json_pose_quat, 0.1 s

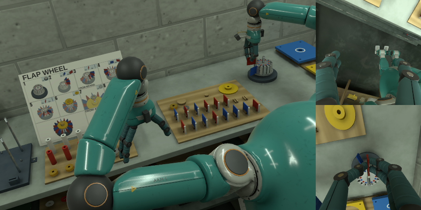R 562 -414 111, 7 -3 -100, 89 -45 7, 0, tips 0 -8 145, 12 7 146, -12 7 146. L 311 319 208, 0 0 -100, 0 -100 0, 126, tips 0 75 145, 12 -74 147, -12 -74 147. Base. Camera -270 594 777, 71 -41 -57, -57 -81 -13
{"right": {"position": [0.562, -0.414, 0.111], "rotation": [0.029, 0.850, 0.525, 0.022], "gripper": 0.000, "thumb": [0.000, -0.008, 0.145], "index": [0.012, 0.007, 0.146], "middle": [-0.012, 0.007, 0.146]}, "left": {"position": [0.311, 0.319, 0.208], "rotation": [0.000, 1.000, 0.001, 0.000], "gripper": 0.126, "thumb": [0.000, 0.075, 0.145], "index": [0.012, -0.074, 0.147], "middle": [-0.012, -0.074, 0.147]}, "base": [0.000, 0.000, 0.000]}

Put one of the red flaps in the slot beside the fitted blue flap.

{"right": {"position": [0.562, -0.414, 0.105], "thumb": [0.000, 0.001, 0.140], "index": [0.012, 0.000, 0.143], "middle": [-0.012, -0.002, 0.143]}}
